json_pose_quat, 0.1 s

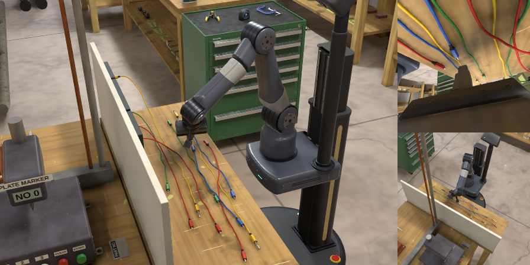R 421 -30 44, -11 -56 -82, 98 -19 0, 0. Base. Camera 890 1478 1051, -27 -80 -53, -94 33 -3
{"arm": {"position": [0.421, -0.030, 0.044], "rotation": [0.192, 0.734, 0.608, -0.233], "gripper": 0.000}, "base": [0.000, 0.000, 0.000]}

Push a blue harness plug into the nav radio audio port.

{"arm": {"position": [0.423, -0.045, 0.029], "rotation": [0.191, 0.741, 0.600, -0.233]}}
